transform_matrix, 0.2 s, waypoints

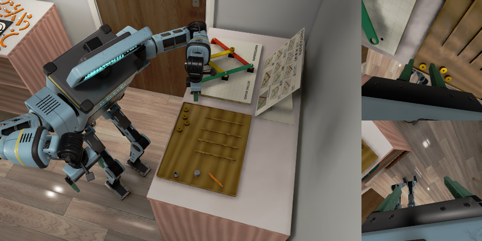R 394 -338 236, 0 0 -100, 0 -100 0, 110. L 402 301 102, 0 1 -100, 63 -78 -1, 40. Base. Camera 994 -493 1239, -39 45 -80, 78 62 -4
right matrix: 1.000 -0.001 0.000 0.394 -0.001 -1.000 -0.001 -0.338 0.000 0.001 -1.000 0.236; gripper: 0.110
left matrix: 0.781 0.625 -0.001 0.402 0.625 -0.781 0.006 0.301 0.003 -0.005 -1.000 0.102; gripper: 0.040
base: 0.000 0.000 0.000

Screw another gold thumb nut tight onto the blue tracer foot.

right matrix: 1.000 -0.001 0.000 0.394 -0.001 -1.000 0.000 -0.338 0.000 0.000 -1.000 0.236
left matrix: 0.781 0.625 -0.001 0.409 0.625 -0.781 0.001 0.249 0.000 -0.001 -1.000 0.101
